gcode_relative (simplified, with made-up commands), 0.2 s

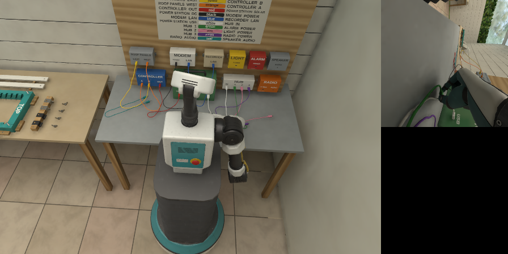R 410 -135 845, 76 18 -63, -21 98 3, 0, tips 14 36 125, 16 58 127, 6 44 64, -10 42 57, -22 41 51. Base. Camera -655 -34 2168, 60 2 -80, 6 -100 1

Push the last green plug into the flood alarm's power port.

G91 G1 X7.9 Y2.2 Z13.2
M100 (thumb) -1.0 -4.0 2.0
M100 (index) -1.0 4.0 2.0
M100 (ring) -1.0 0.2 -0.4
M100 (little) -0.4 1.2 0.0
